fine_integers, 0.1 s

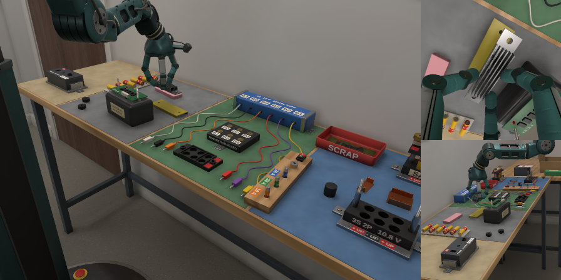R 198 438 897, 1 0 -100, -67 -75 -1, 35, tips 0 -28 153, 21 12 152, -21 12 152. Base. Camera 417 -583 1272, -5 87 -49, 100 7 2
19779,43782,89699,-29297,11195,-172,3511,0,-2832,15254,2116,1222,15209,-2149,1241,15191,0,0,0

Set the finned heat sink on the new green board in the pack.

17115,42212,93172,-29358,11226,-241,1999,0,-2113,15032,2004,715,15110,-2056,745,15096,-1,0,1
